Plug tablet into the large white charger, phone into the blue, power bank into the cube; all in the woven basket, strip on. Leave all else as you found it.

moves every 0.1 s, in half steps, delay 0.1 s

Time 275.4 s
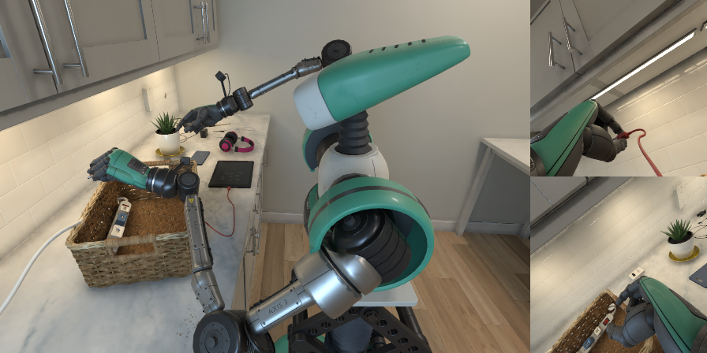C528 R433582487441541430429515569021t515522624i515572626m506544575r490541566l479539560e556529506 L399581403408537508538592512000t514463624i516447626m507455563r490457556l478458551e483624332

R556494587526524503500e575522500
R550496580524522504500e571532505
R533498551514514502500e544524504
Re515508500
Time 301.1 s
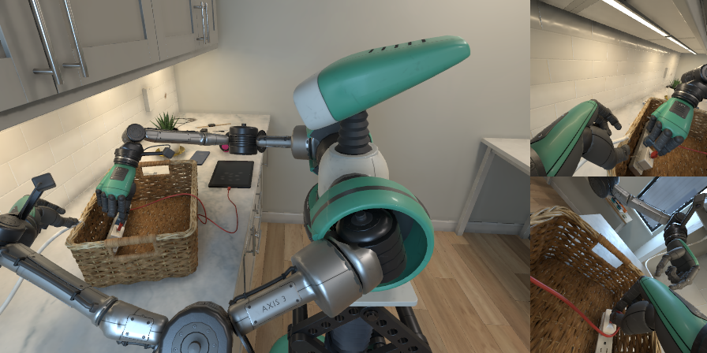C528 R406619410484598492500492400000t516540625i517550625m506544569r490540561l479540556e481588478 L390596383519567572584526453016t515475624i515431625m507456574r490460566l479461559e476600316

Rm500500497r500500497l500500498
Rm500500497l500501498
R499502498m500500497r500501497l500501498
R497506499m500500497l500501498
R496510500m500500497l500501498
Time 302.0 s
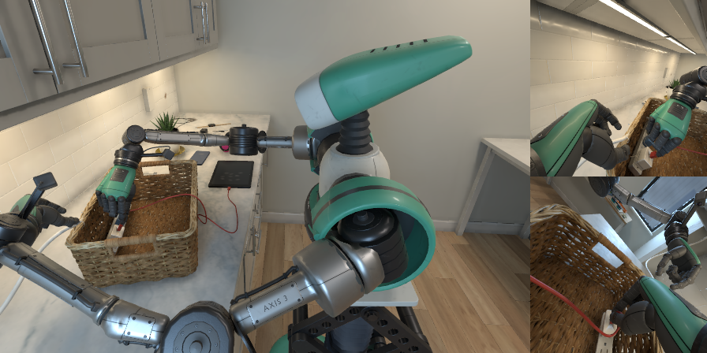C528 R406619409484598492500492400000t516540624i517550625m507545563r490542556l478542551e481589477 L390596383519567572584526453016t515475624i515431625m507456574r490460566l479461559e476600316

R491522500t501523491i504479490r500501500
R491522500t500517494i503484494m500500501r500500501l501499501
R489524501t500511496i502490496m500499503r500499502l501499502
R488528499t499509497i501492497m500499504r500499503l501498503
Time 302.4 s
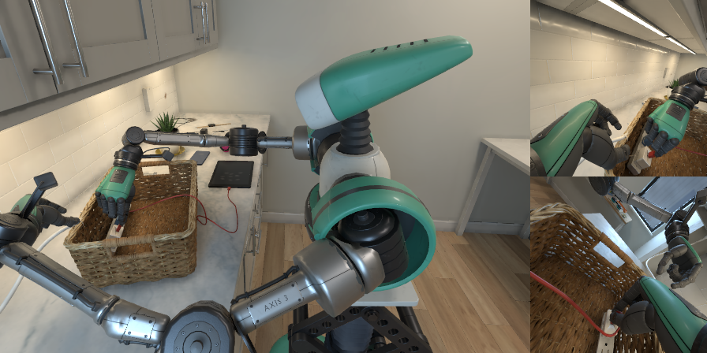C528 R405620409484598492500492400000t516540625i517550625m507545563r490542557l478542552e481589477 L390596383519567572584526453016t515475624i515431625m507456574r490460566l479461559e476600316

R490530498m500499504r500499504l500499503
Ri501492497m500500504
Rr500500502l500500502
hold
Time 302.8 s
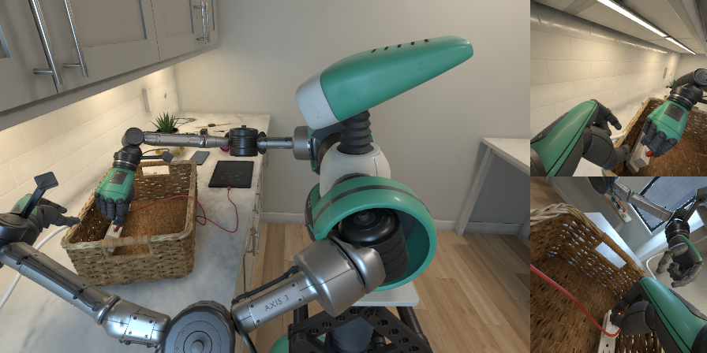C528 R404621409483598492500492400000t516539625i517550625m506544569r490541561l478540555e481589476 L390596383519567572584526453016t515475624i515431625m507456574r490460566l479461559e476600316

Rr500500501
hold
hold
hold
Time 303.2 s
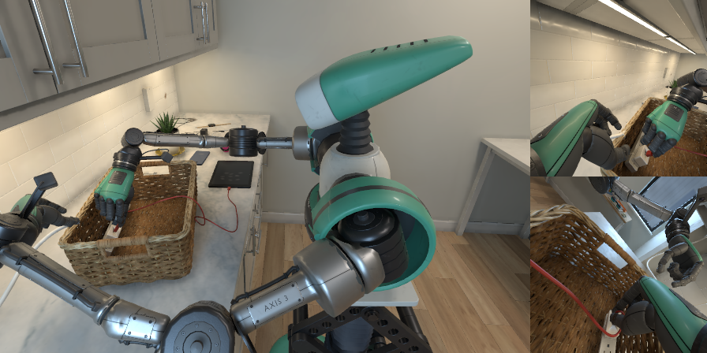C528 R404621409483598492500492400000t516540624i517551625m506544569r490541562l478540556e480589476 L390596383519567572584526453016t515475624i515431625m507456574r490460566l479461559e476600316

hold
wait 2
R496522500m500500501
hold
hold
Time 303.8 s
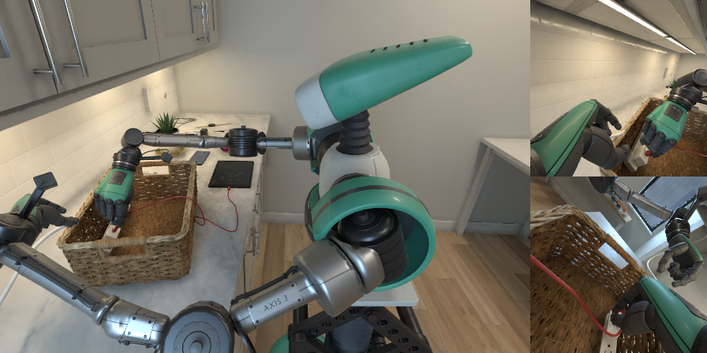C528 R404621409483598492500492400000t515540624i517551626m506544570r490541562l478540556e480589476 L390596383519567572584526453016t515475624i515431625m507456574r490460566l479461559e476600316

hold
hold
hold
hold
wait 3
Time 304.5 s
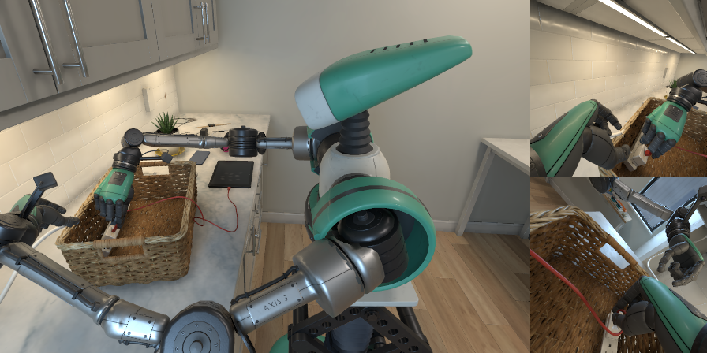C528 R404622409483598492500492400000t513541624i516554626m506544570r490541562l478540556e480589476 L390596383519567572584526453016t515475624i515431625m507456574r490460566l479461559e476600316

hold
hold
hold
hold
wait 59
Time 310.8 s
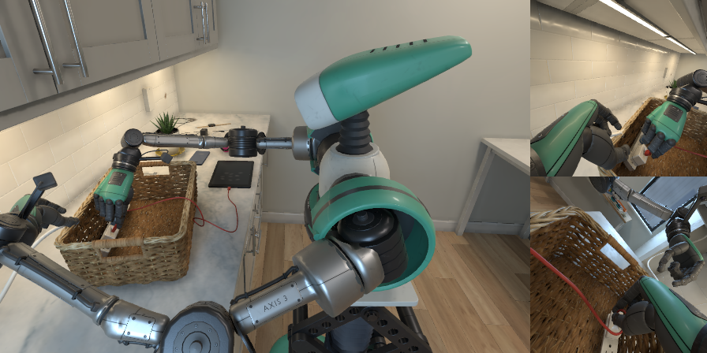C528 R404622409483598492500492400000t513541624i516554626m506544570r490541562l478540556e480589476 L390596383519567572584526453016t515475624i515431625m507456574r490460566l479461559e476600316

hold
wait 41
L508502494495508509500t500503500i500498500
L520504491491520519500t500507500i500493500
L525504488489524525500t500507500
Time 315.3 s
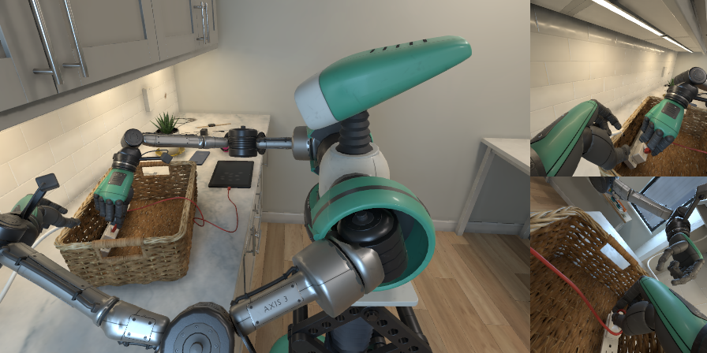C528 R404622409483598492500492400000t513541624i516554626m506544570r490541562l478540556e480589476 L392596382519571568579530447020t515478624i515428625m507456574r490460566l479461559e476600315

L525504488489526525500e505496487
L525504488487526524500
L525504488487524524500
L525504488489524523500
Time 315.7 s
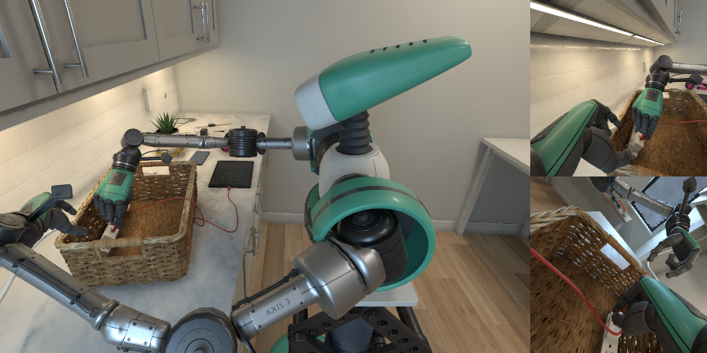C528 R404622409483598492500492400000t513541624i516554626m506544570r490541562l478540556e480589476 L398597379517580558562538431027t515482624i515424625m507456574r490460566l479461559e477600313

L525504488489526523500
L525504488489526523500
L525504488489524523500
L527506487489524523500
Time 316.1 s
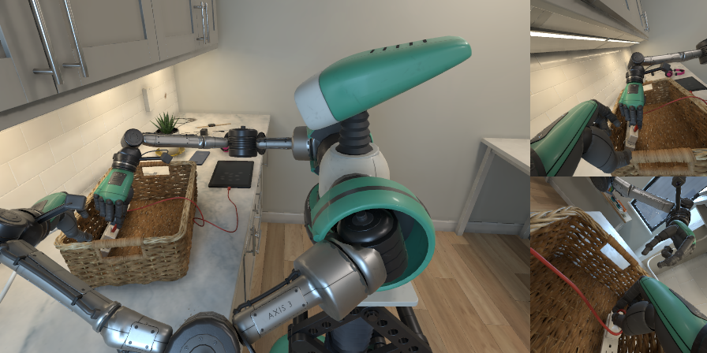C528 R404622409483598492500492400000t513541624i516554626m506544570r490541562l478540556e480589476 L403598377512586549544540419027t515482624i515424625m507456574r490460566l479461559e478600312

L527506487489526523500
L528506489489526523500
L526506490489524523500
L523514494489522523500
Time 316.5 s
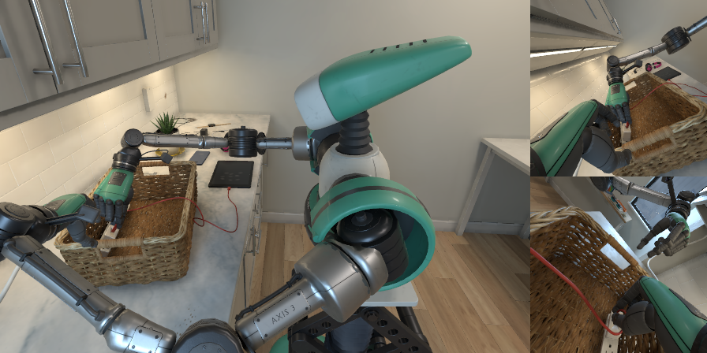C528 R404622409483598492500492400000t513541624i516554626m506544570r490541562l478540556e480589476 L410599374503592539518538409027t515482624i515424625m507456574r490460566l479461559e480601308

L521522497491520519500
L511532506494514511500
L501540511
L496544515
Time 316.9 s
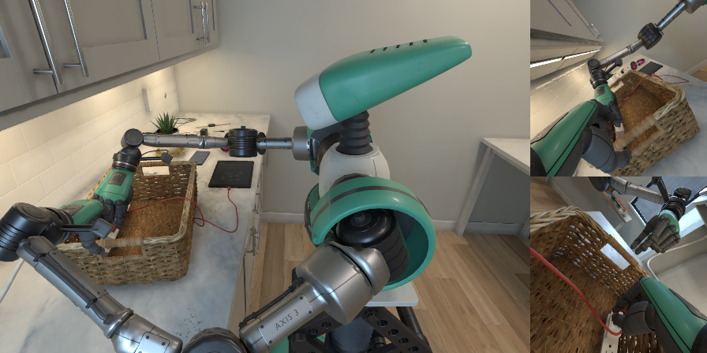C528 R404622409483598492500492400000t513541624i516554626m506544570r490541562l478540556e480589476 L413605374498594535505535406027t515482624i515424625m507456574r490460566l479461559e482603307

L498540514
L498524510
hold
L497502499
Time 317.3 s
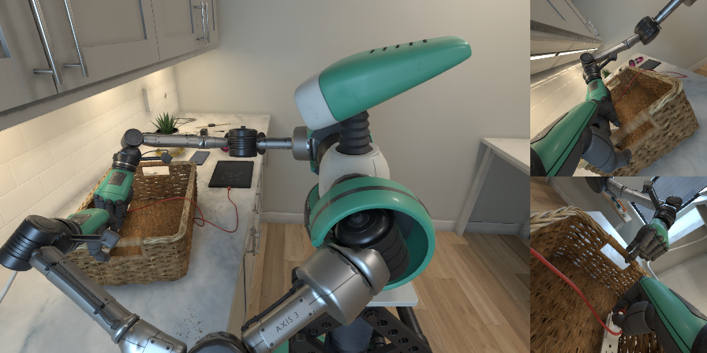C528 R404622409483598492500492400000t513541624i516554626m506544570r490541562l478540556e480589476 L413611376498594534505535406027t515482624i515424625m507456574r490460566l479461559e482606308

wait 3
L496502500
L493502499
hold
hold
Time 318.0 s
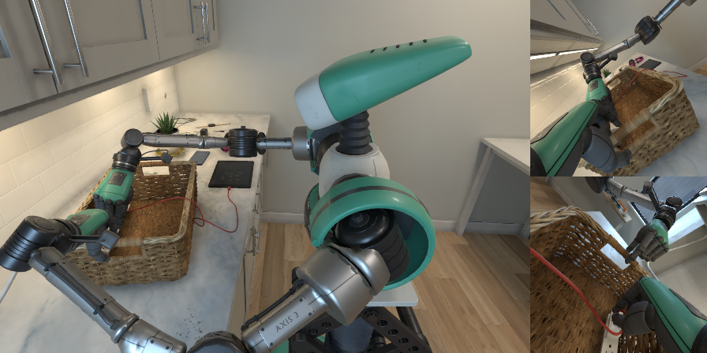C528 R404622409483598492500492400000t513541624i516554626m506544570r490541562l478540556e480589476 L413611376498594535505535406027t515482624i515424625m507456574r490460566l479461559e482606308

L497502499
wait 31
L496500502t500498500i500502500
L495500504t500495500i500505500
L497500503
Lt500496500i500505500
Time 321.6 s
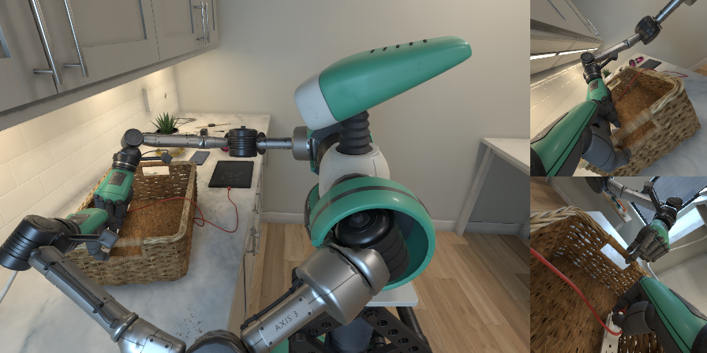C528 R404622409483598492500492400000t513541624i516554626m506544570r490541562l478540556e480589476 L413611377498594535505535406023t515479624i515427625m507456574r490460566l479461559e482606308

Lt500496500i500505500
Li500505500
Lt500496500i500505500
Lt500496500i500505500
